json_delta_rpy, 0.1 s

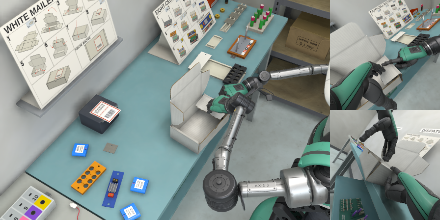R 505 -131 850, 34 46 -82, 50 65 57, 0, tips 30 81 86, 28 143 97, 5 40 64, -10 38 59, -22 38 54. L 450 -35 944, -8 -19 -98, -95 30 1, 89, tips 15 6 125, 21 -99 126, 4 -99 126, -12 -99 121, -27 -96 107. Base. Camera 143 902 2062, 35 -56 -75, -85 -52 -1

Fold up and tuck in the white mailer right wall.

{"right": {"index": {"index_x": -1.1, "index_y": 1.5, "index_z": -0.3}}}
